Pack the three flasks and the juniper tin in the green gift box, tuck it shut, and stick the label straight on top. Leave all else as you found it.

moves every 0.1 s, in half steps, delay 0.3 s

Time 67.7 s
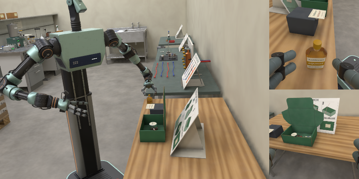C519 R419636576593533514514501401126t500425646i512574647m488574647e297605608 L516685751501547412400500499060t500539645i512462647m488462647e478596768

L500518474
L498512481
L501506491
hold
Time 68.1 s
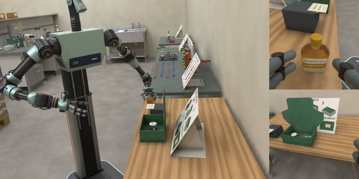C519 R419636576593533514514501401126t500425646i512574647m488574647e297605608 L515693744503547412400500496060t500539645i512462647m488462647e476603765

L500498500
hold
Lt500496500i500504500m500504500
Lt500488500i500512500m500512500
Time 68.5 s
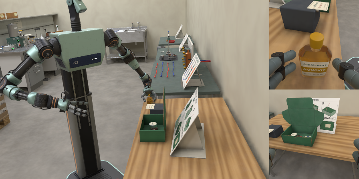C519 R419636576593533514514501401126t500425646i512574647m488574647e297605608 L515695741503547412400500496060t500539645i512462647m488462647e476604764

Lt500496500i500503500m500503500
Lt500498500i500502500m500502500
Lt500499500i500502500m500502500
Lt500492499i500506499m500507499
Lt500486497i500511498m500512498
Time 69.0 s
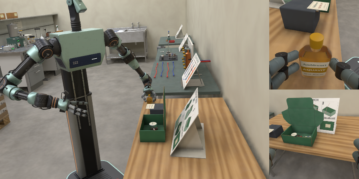C519 R419636576593533514514501401126t500425646i512574647m488574647e297605608 L515695741503547412400500496046t500532646i512469647m488469647e476604764

Lt500499500i500501500m500501500
Lt500495499i500504500m500505499
Lt500489497i500508498m500509498
Lt500484496i500512497m500513497
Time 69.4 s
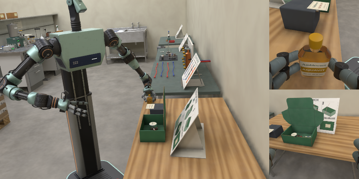C519 R419636576593533514514501401126t500425646i512574647m488574647e297605608 L515695741503547412400500496043t500531645i512470646m488470647e476604764

hold
L498496501t500484496i500512497m500513497
L498484501
L500468496498502496500
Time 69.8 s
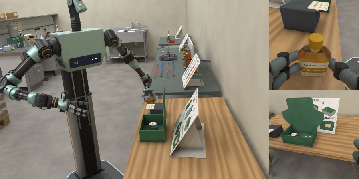C519 R419636576593533514514501401126t500425646i512574647m488574647e297605608 L515695741503547412400500496042t500530645i512471646m488470647e476604764

L499452478493506479500
L500444459485512461500
L500446439483516444500
L503454425482518432500
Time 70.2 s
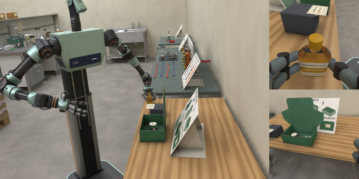C519 R419636576593533514514501401126t500425646i512574647m488574647e297605608 L516691740504546411400503497042t500530645i512471646m488470647e476599767

L503460416484518426500
L502464412487518423500
L501466406491516423500
L501468402497514423500
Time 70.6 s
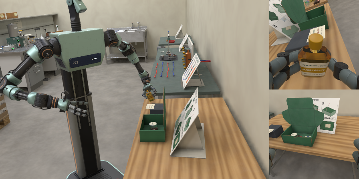C519 R419636576594533514514501401126t500425646i512574647m488574647e297605608 L516681728509534406408539505042t500530645i512471646m488471647e476590772

L499470392504512422500
L496476389510510426500
L493482388517508428500
L491488387524506429500
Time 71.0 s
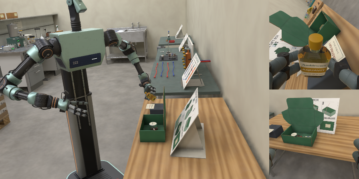C519 R419636576593533514514501401126t500425646i512574647m488574647e297605608 L517673705514521403453587512042t500530645i512471646m488471647e477589773

L487494384531506430500
L485498383538506431500
L485500384546508435500
L489502392549512442500
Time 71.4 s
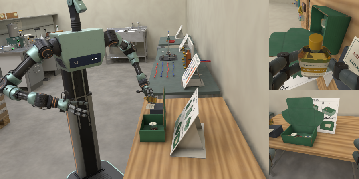C519 R419636576593533514514501401126t500425646i512574647m488574647e297605608 L516670679521526406504596527042t500530645i512471646m488471647e479588772

L490502411544516455500
L493500427540518466500
L492500430537522469500
L494502424541530469500
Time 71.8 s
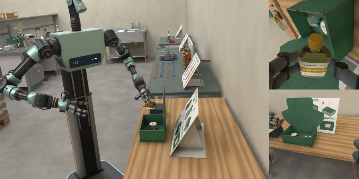C519 R419636576593533514514501401126t500425646i512574647m488574647e297605608 L513670655531544415547570553042t500530645i512471646m488471647e470601768

L492502414548538471500
L490502406550548474500
L490504406550556481500
L493504407552560484500
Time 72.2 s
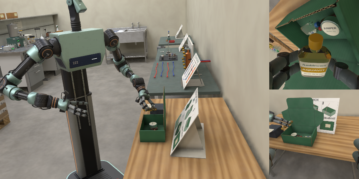C519 R419636576593533514514501401126t500425646i512574647m488574647e297605608 L512671638528561426571538558042t500530645i512471646m488471647e461618755

L492504410550562485500
L492504425542552491500
L492502447530538494500
L495498474518522497500
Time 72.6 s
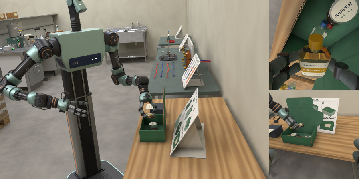C519 R419636576593533514514501401126t500425646i512574647m488574647e297605608 L510673618511583445595508531042t500530645i512471646m488471647e458635720

L497498493508510499500
hold
L502498504
hold
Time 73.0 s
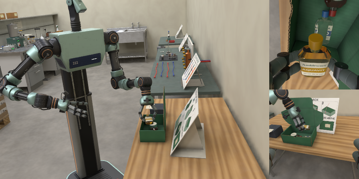C519 R419636576594533514514501401126t500425646i512574647m488574647e297605608 L508674607503592461600500508042t500530645i512471646m488471647e459635693

hold
hold
L500498504
hold
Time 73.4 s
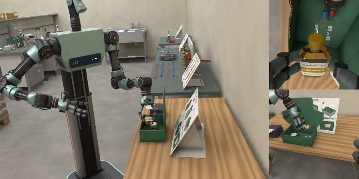C519 R419636576593533514514501401126t500425646i512574647m488574647e297605608 L508674608503592461600500507042t500530645i512471646m488471647e459635692

hold
hold
L507512501
L514528503
